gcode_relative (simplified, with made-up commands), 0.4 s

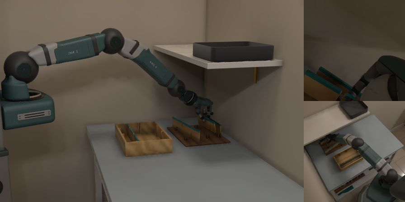R 848 -90 863, 31 11 -94, 90 -34 26, 0, tips 15 38 124, 16 54 125, 6 44 66. Base. Camera -367 -1379 1350, 56 79 -22, 82 -58 0

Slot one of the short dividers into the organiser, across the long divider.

G91 G1 X-26.4 Y3.2 Z42.5 A0.1 B0.4 C-0.2 S0.0
M100 (middle) 0.0 0.1 -1.2
